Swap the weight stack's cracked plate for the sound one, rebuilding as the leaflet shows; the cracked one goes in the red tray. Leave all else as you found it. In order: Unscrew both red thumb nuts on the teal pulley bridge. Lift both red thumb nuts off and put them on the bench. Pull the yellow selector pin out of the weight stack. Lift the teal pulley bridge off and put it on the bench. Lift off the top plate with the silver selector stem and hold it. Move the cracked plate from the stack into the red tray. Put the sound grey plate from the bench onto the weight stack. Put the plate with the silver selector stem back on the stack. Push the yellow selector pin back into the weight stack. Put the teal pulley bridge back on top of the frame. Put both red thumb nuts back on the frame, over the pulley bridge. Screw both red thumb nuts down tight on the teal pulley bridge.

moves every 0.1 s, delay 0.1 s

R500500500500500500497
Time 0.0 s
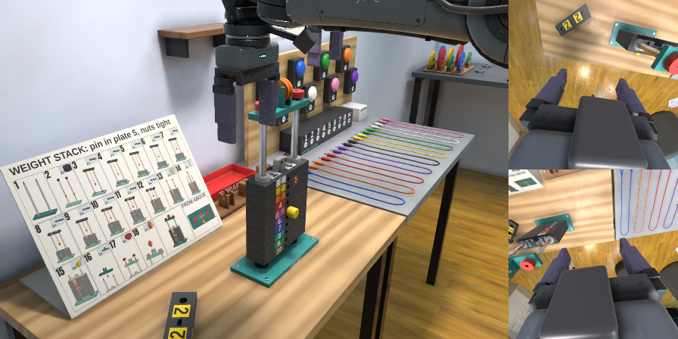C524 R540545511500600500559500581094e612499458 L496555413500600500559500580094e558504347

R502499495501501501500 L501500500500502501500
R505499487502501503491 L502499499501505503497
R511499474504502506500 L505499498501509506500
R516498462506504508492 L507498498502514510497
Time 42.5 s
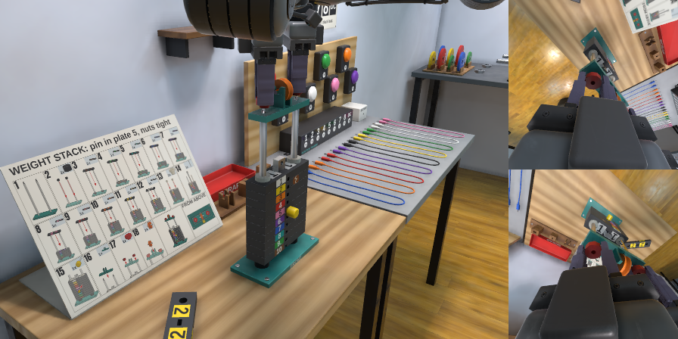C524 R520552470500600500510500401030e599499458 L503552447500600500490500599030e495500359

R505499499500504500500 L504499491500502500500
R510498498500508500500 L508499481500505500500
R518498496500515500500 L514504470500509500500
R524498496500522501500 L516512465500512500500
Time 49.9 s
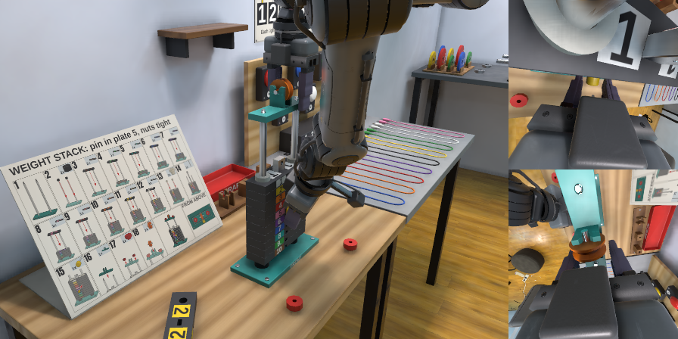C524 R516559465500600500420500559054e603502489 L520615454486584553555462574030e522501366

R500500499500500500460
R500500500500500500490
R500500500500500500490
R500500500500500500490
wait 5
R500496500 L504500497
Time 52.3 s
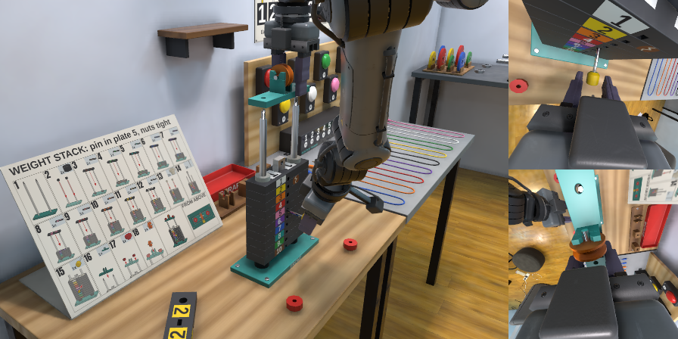C524 R516552465500600500420500559040e603502489 L527615449486584553555462574038e526500363

R535503495e528488519 L507483481498504501500e495492474
R543510498 L505481480497509503504
R538524508 L499485481495516504500
R528537516 L495490483493522505507
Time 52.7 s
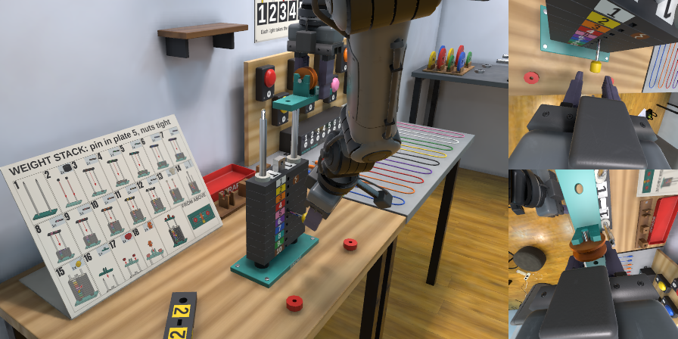C524 R529554464500600500420500559040e614497497 L530608442488585552561465572038e524497353

R519544521499501501500 L490493484492525505500
R517546523 L492493484492525505509
R517547523 L492493483491525505500
R517546523 L492493483491525506500
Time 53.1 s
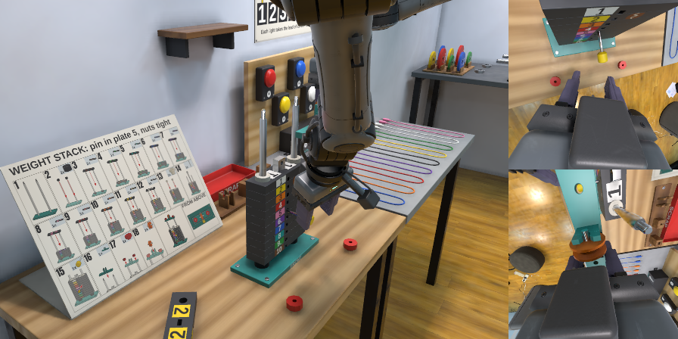C524 R540572472500600499420500560040e625492492 L527604434499590544584478549048e512495345

R516546523 L491493483492524506500
R516545523 L492494483492524505505
R516545522 L491494483492524505500
R516545523 L491493483492524505503
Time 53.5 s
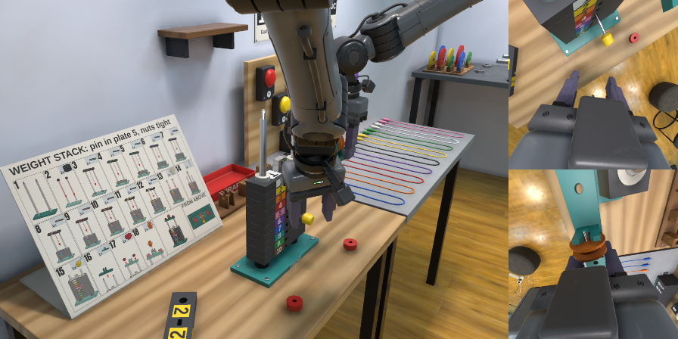C524 R547594482500600499420500560040e625492489 L523601426505595531598490516053e501493342

R517545523 L491493482491525505500e475496499
R517545523 L490493482491525505503
R516545522 L489492483492524505500
R514543521 L491492483492524505500
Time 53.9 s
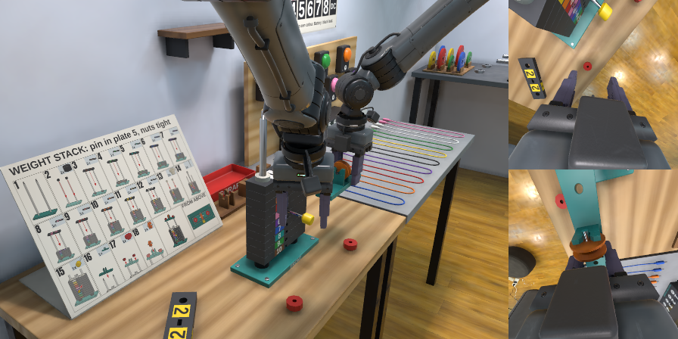C524 R554614492500600500420500560040e619496491 L519598419506599516598498479059e491491341

R510537516 L491494484492522505500
R506530510 L492495487493519504503
R503527504 L494496490495514503500
R501525502 L496497494497509502500
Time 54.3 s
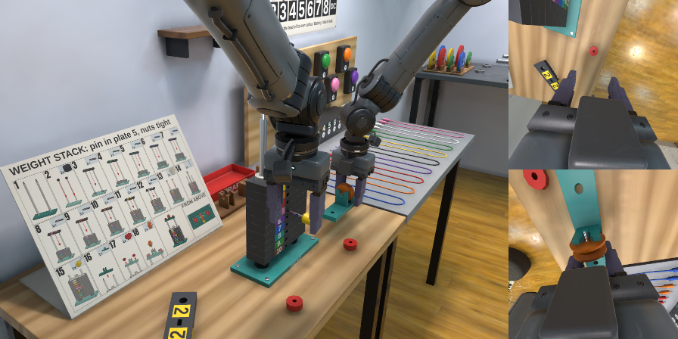C524 R559632500499600499420500560040e607500493 L515595412502600503585500448062e484489341

R499522502
R499518502500500500518 L499500499
R499510500 L500500499500500500500
R500503499
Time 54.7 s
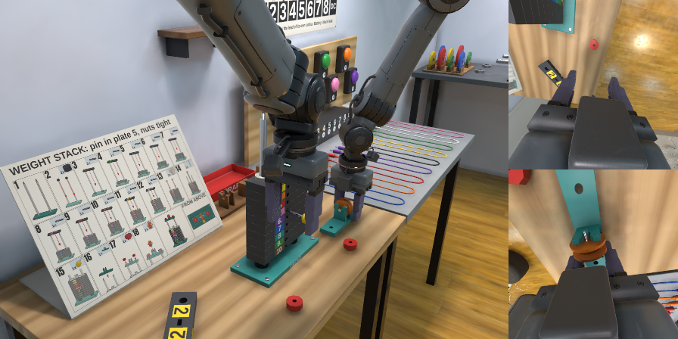C524 R559642500499600500420500560040e593503493 L514594410500600501581500441062e482489341

hold
hold
hold
hold
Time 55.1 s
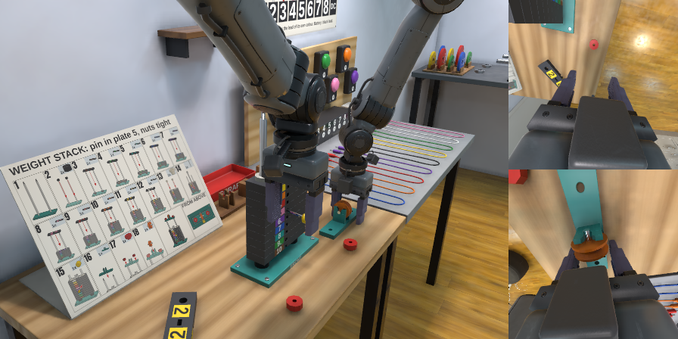C524 R559643500499600499420500560058e592504493 L514594410500600501581500441062e482489341

hold
R500491500
R500481500
R501469498
R497458494
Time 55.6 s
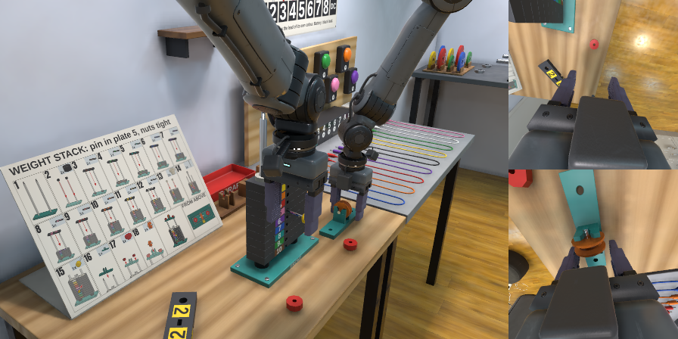C524 R559639500499600500420500560058e598503493 L514594410500600501581500441062e482489341

R492456485500499500500
R488460476e528490490
R484464468
R482466464500500500503
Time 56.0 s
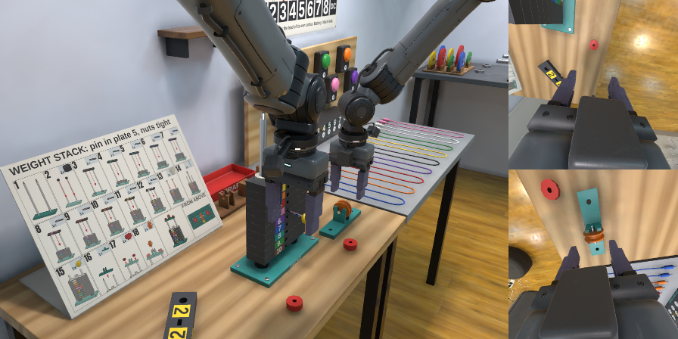C524 R555621494499600500419500559058e615497492 L514594410500600501581500441062e482489341

R481468463
R481468463
R481468463
R481468464
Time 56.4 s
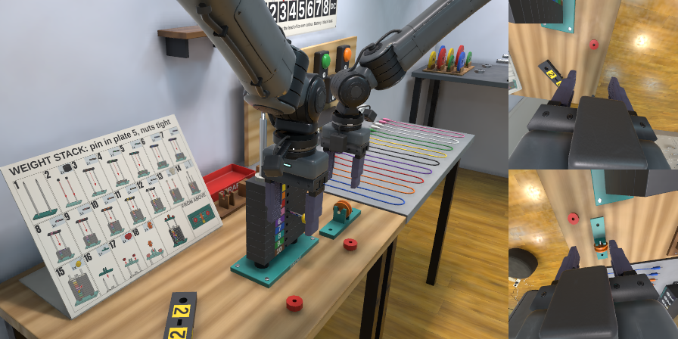C524 R548606478499600500419500559058e619496488 L514594410500600501581500441062e482489341

R481468464
R481469464
R480469465
R477470468
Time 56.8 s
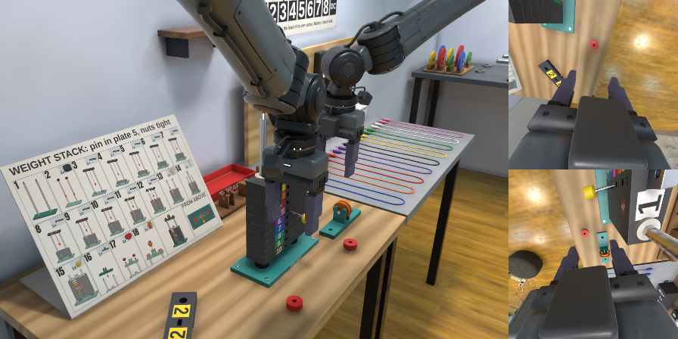C524 R539592462499600500419500559061e617497488 L514594410500600501581500441062e482489341

R470476479
R464484491
R461493504
R463499511
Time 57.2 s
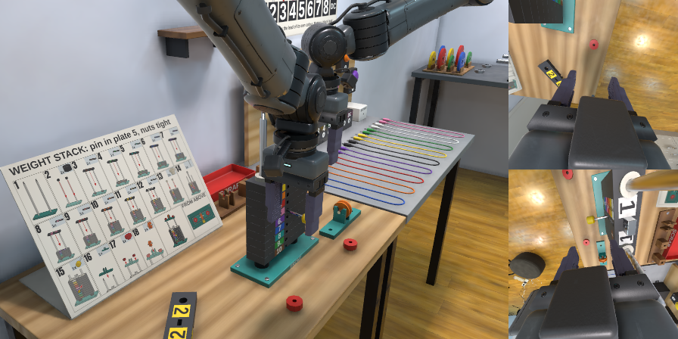C524 R527581453499600500419499559061e605501489 L514594410500600501581500441062e482489341

R471501512
R479501509
R489500505
hold
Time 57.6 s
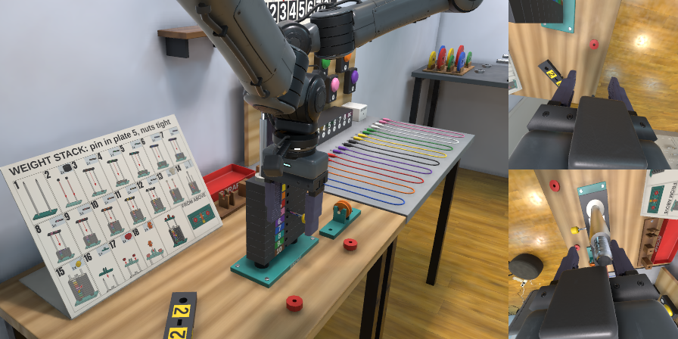C524 R514581457500600500419500559061e597503484 L514594410500600501581500441062e482489341

hold
hold
R498508501
R496515503500501499500
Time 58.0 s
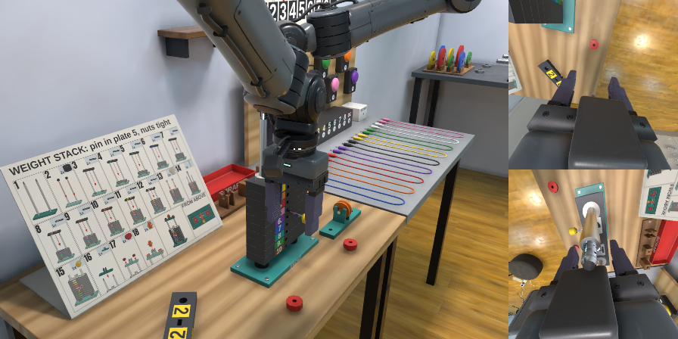C524 R513581458499600500419500559061e596503484 L514594410500600501581500441062e482489341

R496520503 L500500500
R497521502
R499520501
R500517500
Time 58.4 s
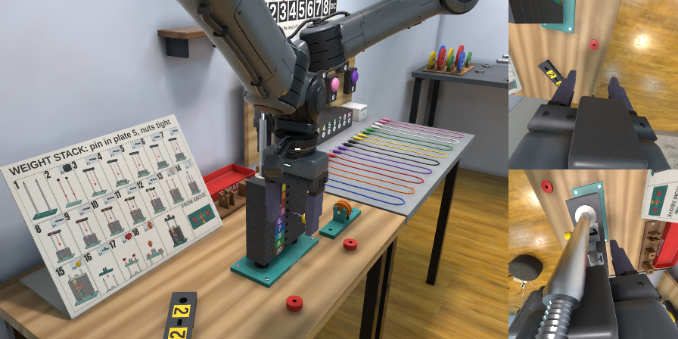C524 R511590458500600500420501560061e593504481 L514594410500600501581500441062e482489341

R500510500
hold
hold
R500500500501500500460
R500500500501500500460e500500498
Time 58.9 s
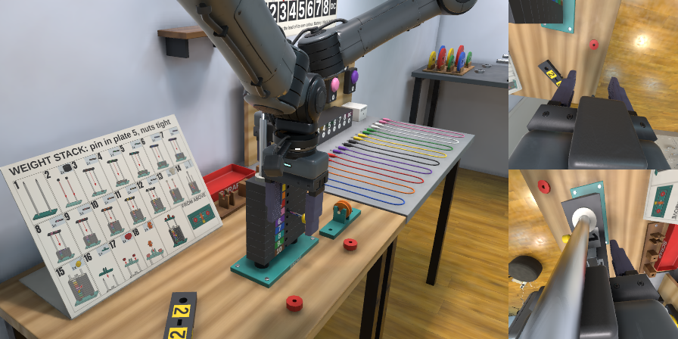C524 R511594459500600500420500560061e592504480 L514594410500600501581500441062e482489341

R500500501500500500460
hold
R500500500500500500460
R500500500500500500490
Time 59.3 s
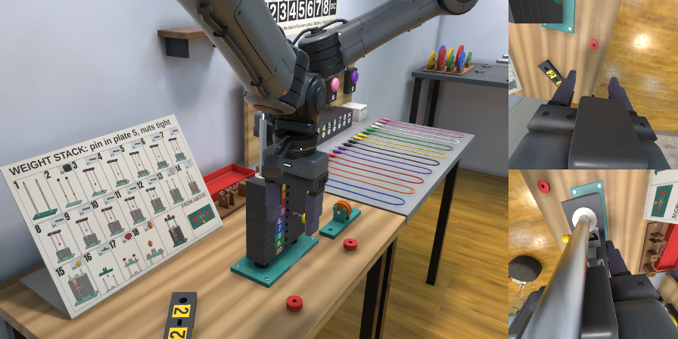C524 R511594459500600500420500560047e592504479 L514594410500600501581500441062e482489341

R500500500500500500490
R500500500500500500490
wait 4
R500493500
R500485500
R498477499
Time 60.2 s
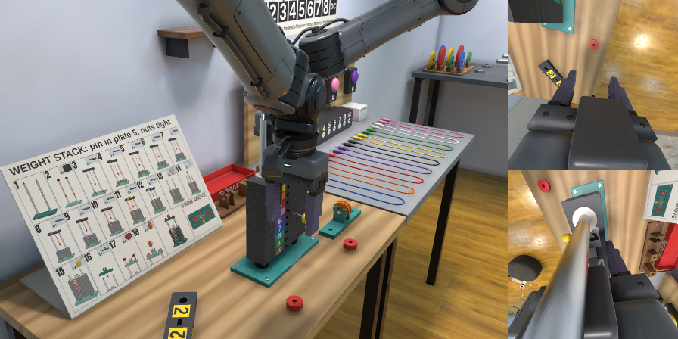C524 R512593459501600500420500560047e592504480 L514594410500600501581500441062e482489341

R498469499
R499468500
R499470500
R500472500
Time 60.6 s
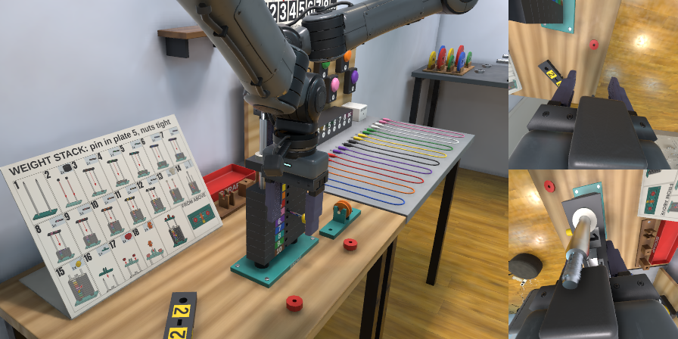C524 R511581459501600500420500560047e594504483 L514594410500600501581500441062e482489341

R499472500
R499472500
R499471500
R500472500
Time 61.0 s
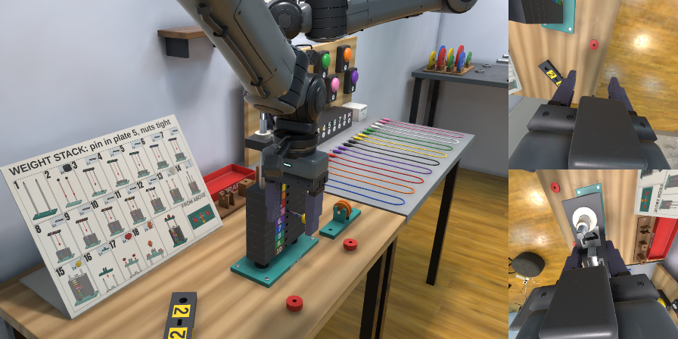C524 R511570458501600500420501560047e595504487 L514594410500600501581500441062e482489341

R498472499
R499476498
R499482500
R499485500
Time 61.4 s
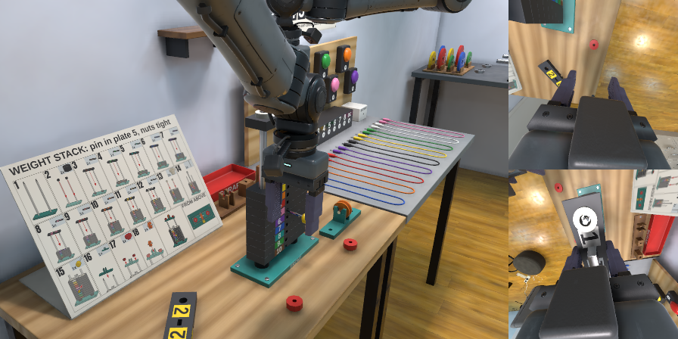C524 R511561459501600500420500560047e595503491 L514594410500600501581500441062e482489341

R499484500
R499480500
R499477501
R499476500
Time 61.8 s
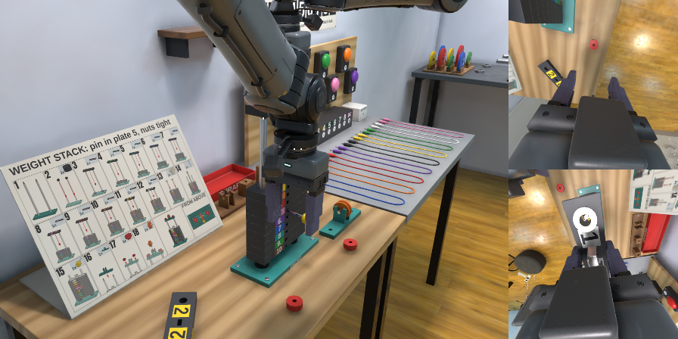C524 R511554458500600500420500560047e594503493 L514594410500600501581500441062e482489341

R500479500
R500487500
hold
hold
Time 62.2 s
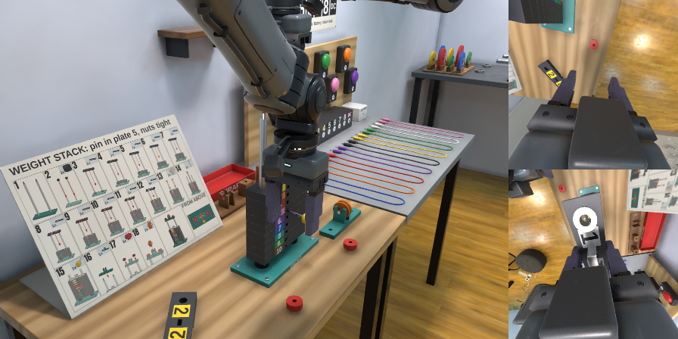C524 R511548458500600500420500560047e592503495 L514594410500600501581500441062e482489341

hold
R499496500
R498495502
R494493508
R491492517e497500501 L501499503
R489492531e500499500 L504498511
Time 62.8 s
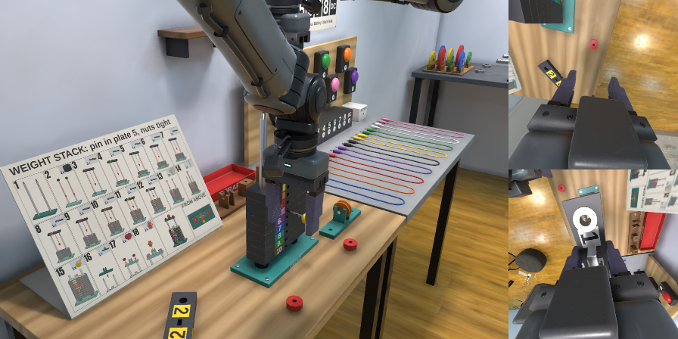C524 R510547460501600500420500560047e592503495 L514594410500600501581500441062e482489341

R496492542e509499500 L508496522
R515492544e525496503 L513493535
R533492541e539491506 L517491545
R540491539e545487503 L519490550
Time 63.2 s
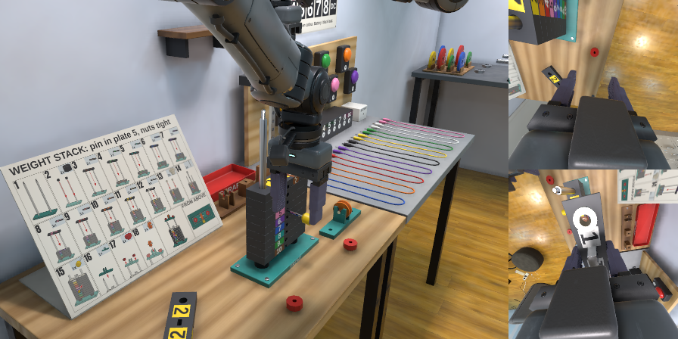C524 R510545476500600500420500560047e597503494 L517592419500600501581500441062e485493347

R540491539e544486498 L513491550
R539491538e542485492 L502494547
R540492538e538485485 L492497544
R539492538e532486479 L482499540
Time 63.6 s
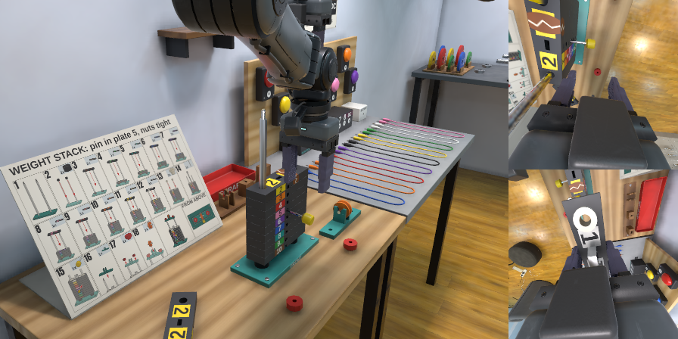C524 R527543493500600500420500560047e616497492 L522589440500600501581500441062e494500361

R535492534e524488476 L477501535
R527493526e515491480 L480501526
R518495517e508495487 L487501517
R508496508e504498496 L494501508
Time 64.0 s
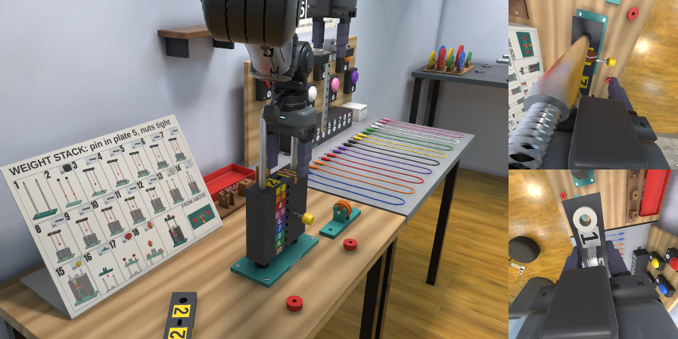C524 R542541507500600500420500560047e626492481 L514589455500600501581500441062e498503372

Re502499502 L498500503
hold
hold
L497504502
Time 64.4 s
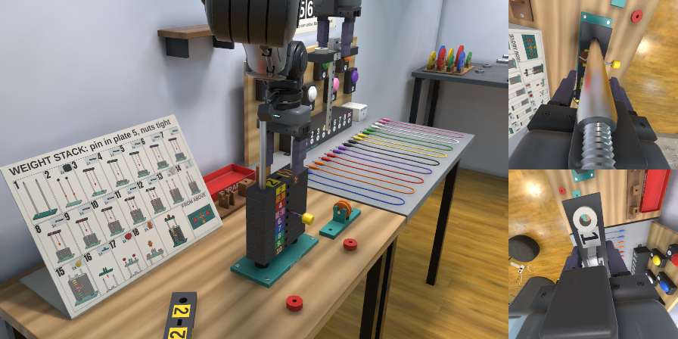C524 R544540509500600500420500560047e627491480 L513589457500600501581500441062e498503374

L495509504499501500500
L496514505
L498516503
L499515501
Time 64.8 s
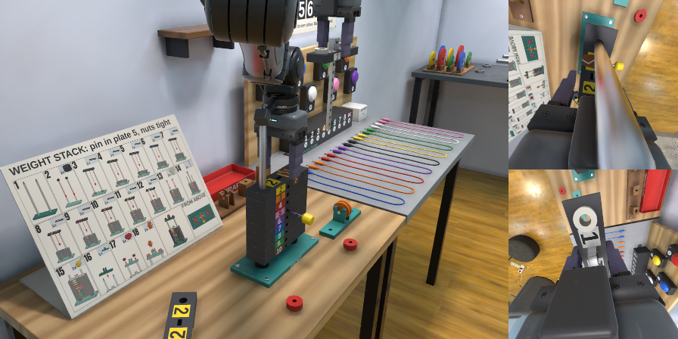C524 R544541509500600500420500560047e627491480 L511593458500600500580500440062e498504377

L499512501
L499507501
L498503501500500500460
L499501501500500500460
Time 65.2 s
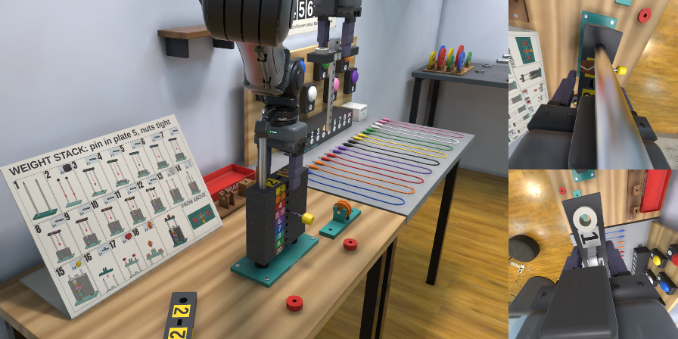C524 R544541509501600500420500560047e627491480 L511598458500600500580500441062e497504379

L499500501500500499460
hold
L499500500500501499460
L499500500500501500460
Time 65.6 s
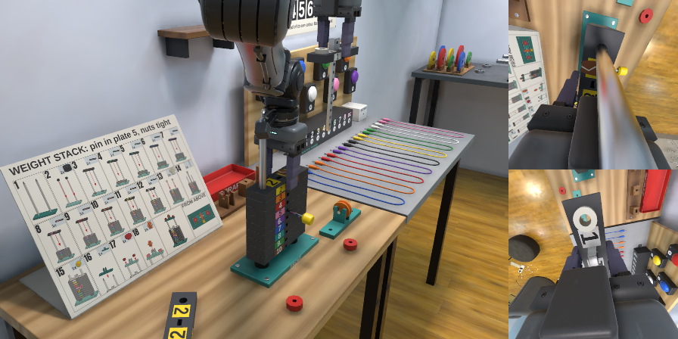C524 R544541509501600500420500560047e627491480 L511598459499600500581501441047e496504379

L499500500500501500490
L499500500500500499490
L499500501500500499490
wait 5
L499492501
L499483501
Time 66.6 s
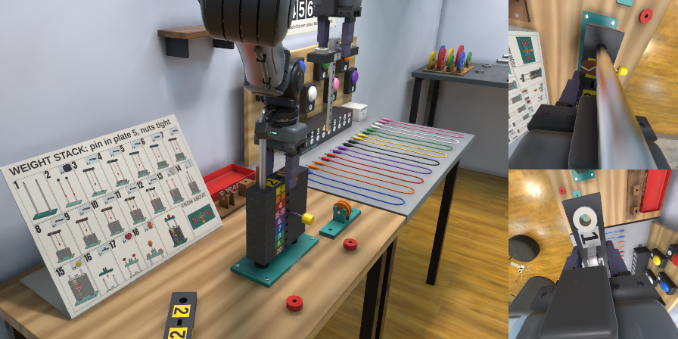C524 R544541509501600500420500560047e627491480 L511598458499600500581501441047e497504379

L499470501
L500462501
L500454501
L500452501
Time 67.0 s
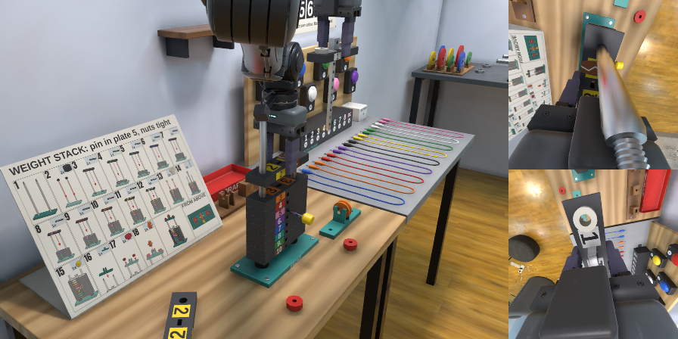C524 R544540509500600500420500560047e627491480 L511588458500600500581500441047e499504375

L500453501
L500455501
L499454501
L500455501
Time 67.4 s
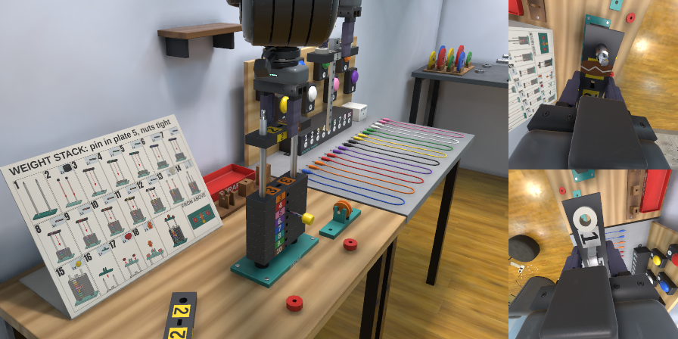C524 R544541509500600500420500560047e627491480 L511568458500600500580500441047e508503370

L500464501
L499474502
L495485506
R500496501 L488494510
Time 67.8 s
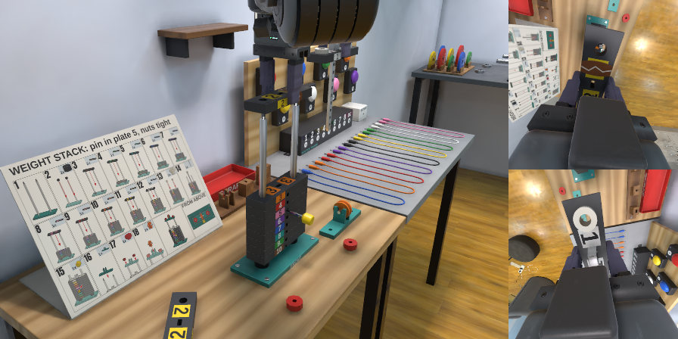C524 R544541509500600500420500560047e627491480 L511553458500600500581500441047e516503370

L479498515
L473498520
L471503521
L472508519500500501500
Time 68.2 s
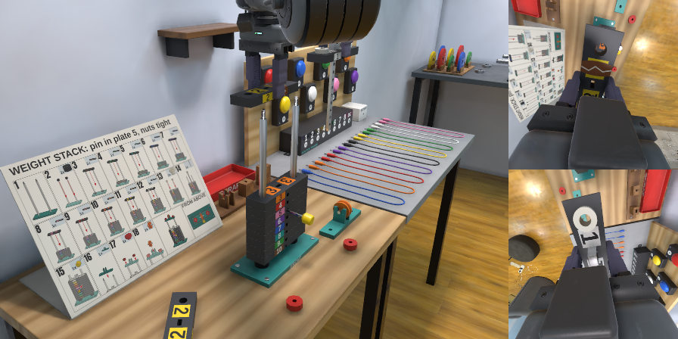C524 R544540509500600500420500560047e627491480 L503552464500600500580500441047e517504377

L478509513
L485505509
L493502504
hold
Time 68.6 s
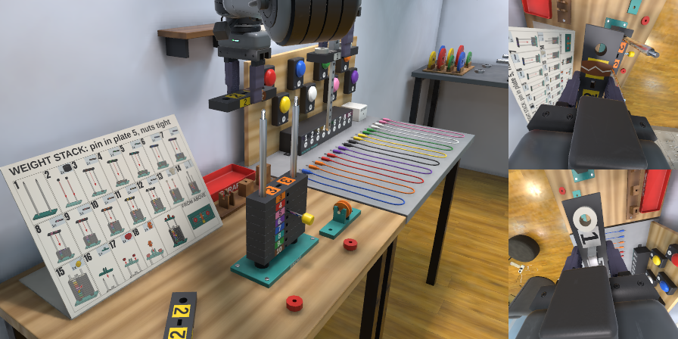C524 R544540509500600500420500560047e627491480 L493557470500600500580500441047e513505384

L500497501
hold
hold
hold
hold
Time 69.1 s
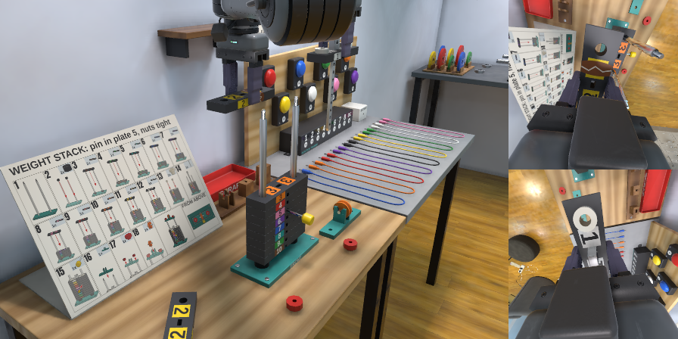C524 R544540509500600500420500560047e627491480 L492557470500600500580500441047e512505384

L499497501
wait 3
B500498500
B500492500
B500483500
B500474501
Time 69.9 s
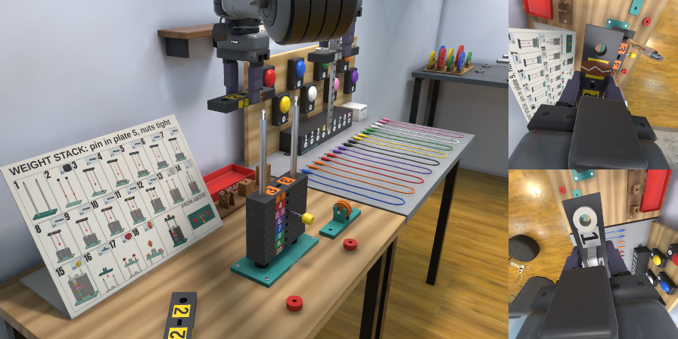C524 R545541510500600500420500560047e628491481 L493557472499600500581500441047e513505385

B500466501
B501458501
B501451501
B501445501
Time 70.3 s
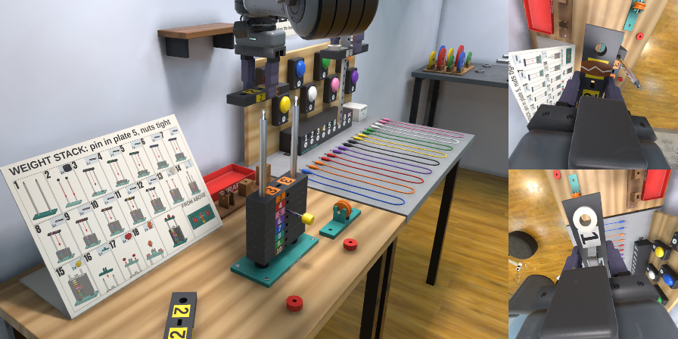C524 R555541523500600500420500560047e636491493 L503557485499600500581500441047e522505396

B501441501
B502437502
B502434502
B501432502
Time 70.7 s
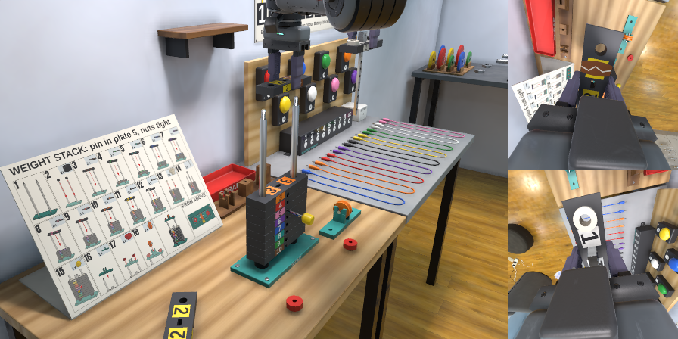C524 R570541545500600500419500559047e651491514 L518557506499600500581500441047e537505417

B501431501
B501431501
B502433502
B502437502
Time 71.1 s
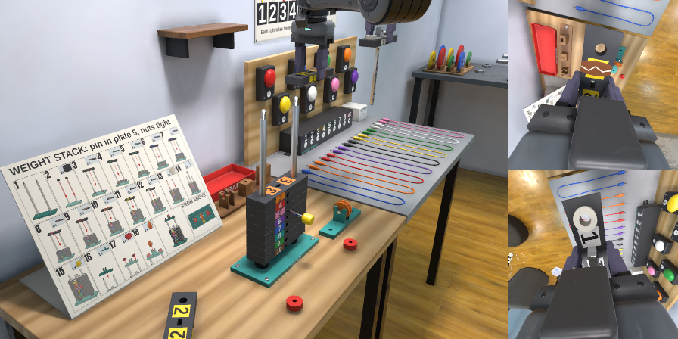C524 R587540570501600500419500559047e668491539 L536557531500600500581500442047e555505442

B501441501
B501445501
B501451501
B501458501
